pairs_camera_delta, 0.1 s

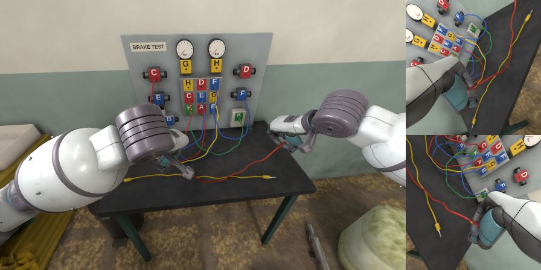R 293 39 604, 29 62 73, -52 -54 66, 0, tips 24 43 133, 27 71 135, 9 56 79. L -109 89 521, -33 66 68, -39 56 -73, 0, tips 24 -43 133, 27 -71 136, 9 -56 78. Base. Head -3 38. Camera 557, 0 -79 -62

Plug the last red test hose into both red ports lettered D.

R: position x=-9 y=-44 z=-26 rotation rx=-1.0 ry=-6.8 rz=-7.6 grip=+1 thumb thumb_x=+2 thumb_y=+10 thumb_z=-4 index index_x=+2 index_y=-11 index_z=-6 middle middle_x=+0 middle_y=+0 middle_z=+0 | L: position x=+19 y=-44 z=-16 rotation rx=-1.0 ry=+5.9 rz=+6.4 grip=+1 thumb thumb_x=+1 thumb_y=-7 thumb_z=-3 index index_x=+1 index_y=+8 index_z=-4 middle middle_x=+0 middle_y=+1 middle_z=+0 | base forward=+0 left=+0 turn_left=+0.0
